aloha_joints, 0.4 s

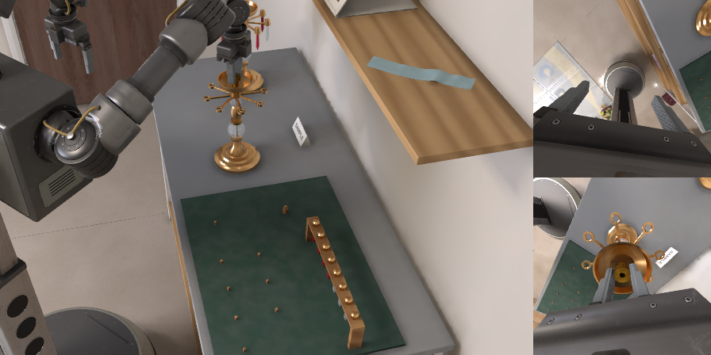R joints 120 12 -131 70 -68 39 -134, 634 -216 305, 0 0 -100, 99 15 0, 27. L joints 135 20 -102 130 -64 34 -157, 368 121 364, 0 0 -100, 0 -100 0, 110. Torso joints 763. Base. Camera -570 -1138 1312, 61 41 -68, 57 -82 1
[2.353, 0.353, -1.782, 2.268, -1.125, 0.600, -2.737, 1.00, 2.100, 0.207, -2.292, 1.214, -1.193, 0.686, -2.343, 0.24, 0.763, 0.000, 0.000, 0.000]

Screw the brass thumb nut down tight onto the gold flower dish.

[2.355, 0.354, -1.780, 2.270, -1.124, 0.601, -2.734, 1.00, 2.056, 0.226, -2.182, 1.171, -1.312, 0.623, -1.454, 0.00, 0.763, 0.000, 0.000, 0.000]
